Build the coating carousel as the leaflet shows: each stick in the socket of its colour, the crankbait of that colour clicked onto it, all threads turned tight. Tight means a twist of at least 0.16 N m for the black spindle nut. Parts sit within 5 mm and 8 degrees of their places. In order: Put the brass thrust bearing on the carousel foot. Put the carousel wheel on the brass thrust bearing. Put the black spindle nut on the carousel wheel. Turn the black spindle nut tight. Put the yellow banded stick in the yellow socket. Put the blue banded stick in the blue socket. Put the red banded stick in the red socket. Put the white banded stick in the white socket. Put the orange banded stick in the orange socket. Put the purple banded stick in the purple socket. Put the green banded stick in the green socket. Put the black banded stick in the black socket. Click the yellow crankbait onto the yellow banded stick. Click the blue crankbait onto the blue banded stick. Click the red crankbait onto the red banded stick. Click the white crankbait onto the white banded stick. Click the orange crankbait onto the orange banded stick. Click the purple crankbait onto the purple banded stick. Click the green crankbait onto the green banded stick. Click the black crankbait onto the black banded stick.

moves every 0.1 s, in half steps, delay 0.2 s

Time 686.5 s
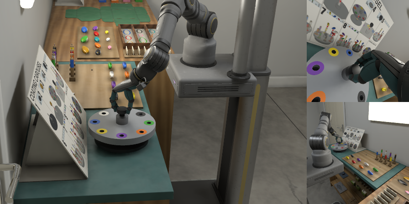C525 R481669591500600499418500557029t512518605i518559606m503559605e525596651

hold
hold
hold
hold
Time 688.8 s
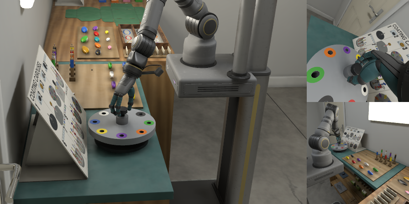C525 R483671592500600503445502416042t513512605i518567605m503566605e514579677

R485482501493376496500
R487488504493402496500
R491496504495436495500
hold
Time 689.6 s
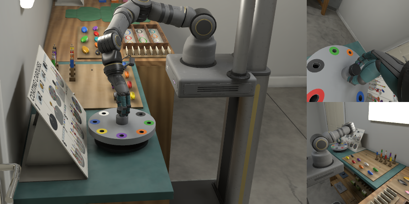C525 R482670592500600500538500408042t513512605i518567605m504566605e489611690

Rt500505500
Rt500504500i500496500m500495500
Ri500496500m500495500
Rt500499500i500501500
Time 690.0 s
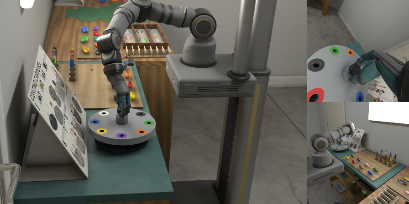C525 R482669592500600500539500408033t513516604i518562605m504561605e489611690

Rt500503500i499499500m500500499
Rt500510498i499495499m500498499
Rt501515497i499491499m500497499
Rt501511498i500494499
R500498502500514500500t501511498i500492499m500495499e500494510
R500498502500536500500
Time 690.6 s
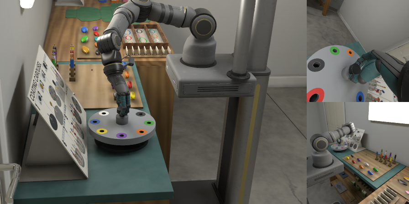C525 R482669592500600500539500408030t513518604i518561605m504560605e489611690

R500498502500560500500t501512498
R500498502500574500500
R500498502498580500500
R502500502498582500500
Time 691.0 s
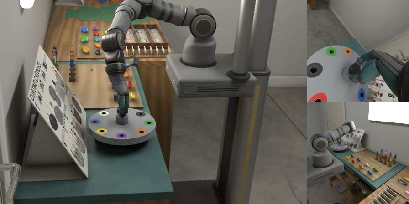C525 R482669592499600500516500401030t513518604i518560605m504560605e491604691

R502500502498582500500t502513497
R500500502500584500500t503512498m500496499
R500500502498584500500t505513497i499493498e611410425
R497498504498584500500t507515497i499492498m500494498
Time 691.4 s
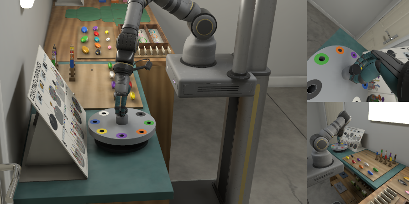C525 R482670592499600500479500402029t510518604i518560605m504560605e498591688

R495498503498586500500t508516496i499491498m500493498
R498500502500496500500
Rt509515497
Rt511515497m500492498
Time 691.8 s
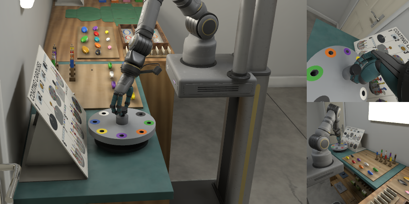C525 R482670591500600500441500419029t508519604i519560605m504561605e514579677

hold
hold
R500500502500506500500
R496500501500520498500
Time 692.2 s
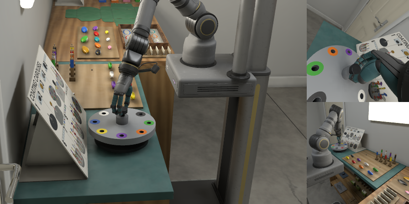C525 R482670592499600500455500411029t513519604i518560605m504560605e511580680

R496500501500528498500
R496500501500530500500
R495500503500530500500
R495500503500528500500
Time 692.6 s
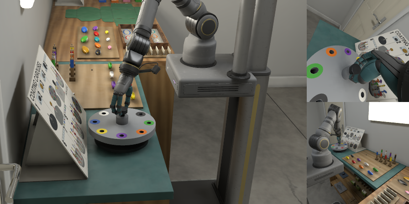C525 R482670592500600500446500416029t511518604i519559605m504560605e514579677

R495500503500522500500
hold
Rt509517496m500494498
R498500502
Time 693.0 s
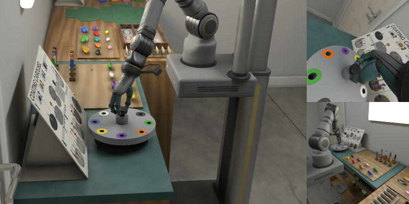C525 R482670592500600500437500422029t511518604i519559605m504559605e518578674

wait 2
Rt508517496
Rt507512498i498496500m500496499
Rt505499502i499506502m500505501
Rt502484502i500522501m500513502
Rt500476500i501526499m501524500
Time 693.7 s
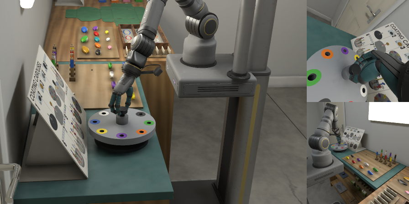C525 R482670592500600500436500423029t511518604i519560605m504559605e518578674

Rt499478498m502524500
Rt500483496i501511497m502519498
Rm501510499
Ri500503499
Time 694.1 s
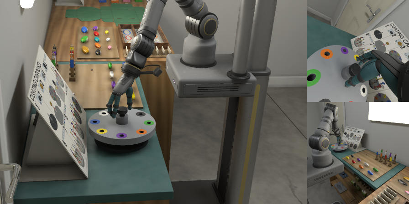C525 R481670592500600500436500423076t513496605i519586605m505583606e518578674

hold
hold
hold
R491496523500504500500t499509502i500497501m500497500e497494514
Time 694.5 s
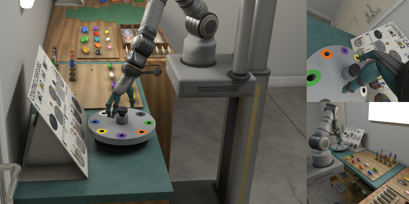C525 R481670592500600500436500424081t513489603i520589605m506589605e518578674

R483494545500508500500t499515502i500491501m500492500
R468490579500514500500t499517502i500488501m500488500
R456488605500518500500t500513500i500488500m500488500
R446486626500520500500t500511500i500489500m500488500
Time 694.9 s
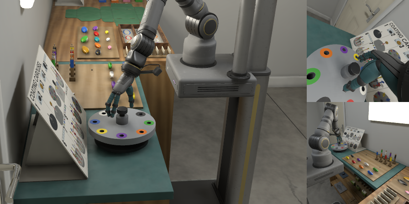C525 R481670594500600500435500424078t513496604i520586605m506587605e518577675

R441484639500524500500t500511500i500489500m500488500
R438484647500524500500t500514500i500489500m500488500
R437484649500526500500t500506500i500489500m500488500
R437484650500526498500t500504500i500489500m500489500
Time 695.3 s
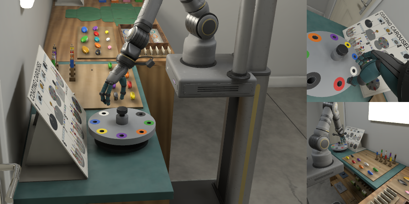C525 R473668610500600500427500431048t513511605i519571606m505572605e521571683

R439484651500526498500t500503500i500495500m500495500
R439484651500526498500t500500499i500499500m500499500
R439484649502526500500t501506499i500497499m500498499
R437484649502526500500t500502500i500498500m500498500
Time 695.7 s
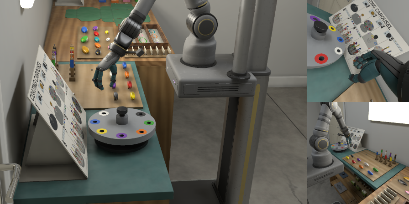C525 R464665633500600500419500442028t512518605i520559606m505559605e525567693

R437484649502526500500t500505499i500497499m500497499
R437482650500524500500t501510498i500495499m500495499
R437482650500524500500t500499500i501500500m500499500
R437482650500526500500m500501501e498512581
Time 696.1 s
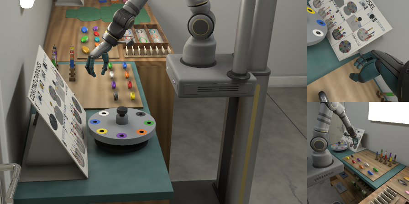C525 R455663655500600500412500453023t513522604i520557605m505557605e527565703

R437482650500526500500i500503501m500502501e499516577
R437482650500526500500e497518575
R437482650500526500500e498522571
R439484651500526500500
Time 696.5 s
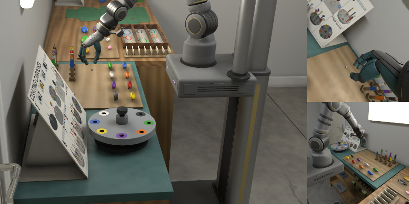C525 R444660680500600500406500466022t513522604i520557605m505557605e526568718

R439486651500526500500
R439488651502526500500
R437490649502526500500
R437492649502526500500
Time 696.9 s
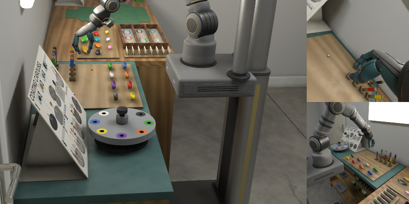C525 R434657703500600499402500479023t513521604i520557605m505557605e525572728

R437492649500526500500
R440494647500524500500
R443496640500524500500e472554547
R453506619502520500500
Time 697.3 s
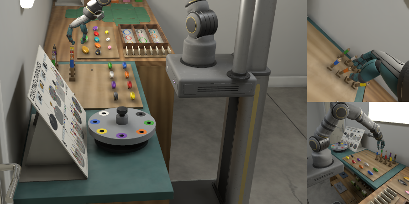C525 R426656723500600500400500491023t513521604i520557605m505557605e523576734

R463518592502516502500
R476532558
R485540532
R493534513
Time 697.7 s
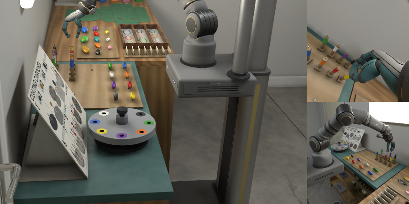C525 R418657743500600500400500503023t513521604i520557605m505557605e518586741

R497522504500502500500
hold
R500502500
hold
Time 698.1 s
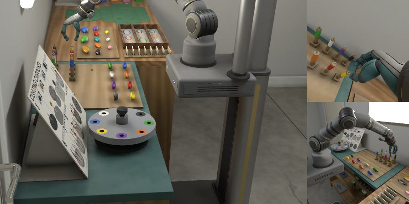C525 R417662746500600500400500505023t513521604i520557605m505557605e516588742

hold
hold
hold
R500500498
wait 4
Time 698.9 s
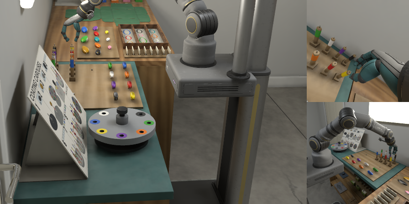C525 R417662746500600500400500505023t513521604i520557605m505557605e516588742

R500508498
R501516496
R501532496
R500544498
R498562500
R498574500
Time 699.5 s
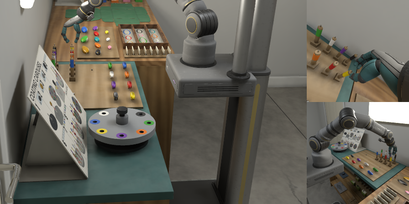C525 R417665746500600500400500505023t513521604i520557605m505557605e515588742

R498572500
R500560500
R500538500
hold
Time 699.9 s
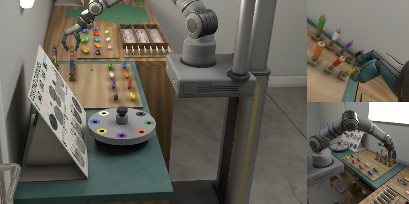C525 R417674746500600500400500505023t513521604i520557605m505557605e512592742

R500508500
Rt500503500i500497500m500497500
Rt500505500i500495500m500495500
Ri500494500m500495500
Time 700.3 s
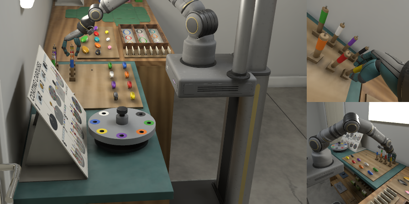C525 R417679746500600500400500505023t513521604i520557605m505557605e511594742

Rt500504500i500494500m500495500
Rt500504500i500494500m500495500
Ri500494500m500494500
Rt500504500i500494500m500494500
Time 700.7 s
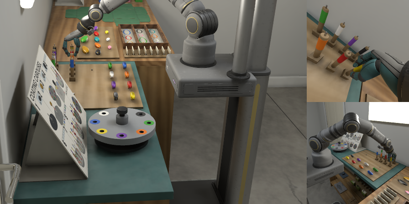C525 R417679745500600500400500505013t513526604i520552606m505552605e511594742

Rt500499500i500494499m500500499
Rt500504499i500498499m500498499
Rt500507498m500497498
Rt500506499
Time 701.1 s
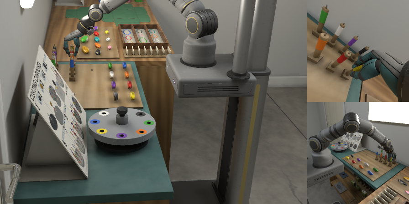C525 R417679745500600500400500505008t513526605i520546606m506548606e511593742

Rt500506499
Ri499498500
hold
R500500500
hold
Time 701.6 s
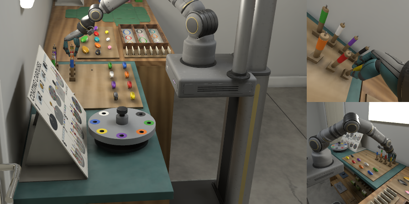C525 R417679745500600500400500505007t513528605i520547606m506548606e511593742

hold
R500484500
R500464498
R506434493500498500500
R511412486500496500500
R525400466500488500500e548448495
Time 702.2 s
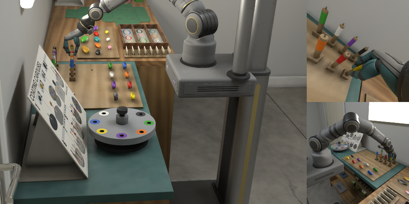C525 R417676745500600500400500505007t513527605i520546606m506548606e512592742

R540400445500482500500e558442493
R556422424500476498500e563444492
R568448406500470498500
R576474389500466498500t501506498i500497499
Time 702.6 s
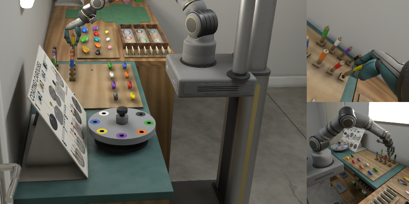C525 R420662740499600500400499499007t513527605i520546606m506548606e520583741

R580488377500460498500
R582496368500458500500
R583500364498458500500
R579502359498458500500
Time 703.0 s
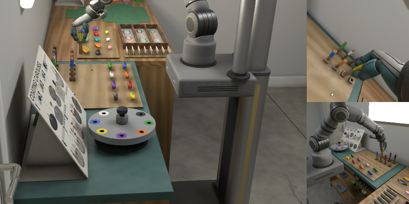C525 R432657724500600501402500482007t513528605i520546606m506548606e528576738

R576502358498456498500
R572500355500456498500
R569500353500456498500
R565500352498456500500e493494484
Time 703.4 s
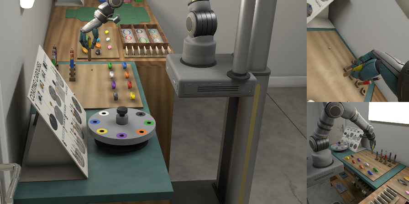C525 R443657703499600500408500460007t513528605i521546606m506548606e533572735

R561500351498456500500e481498484
R557500350498456500500
R553500349498456498500
R547500348500456498500t500505499i499498499
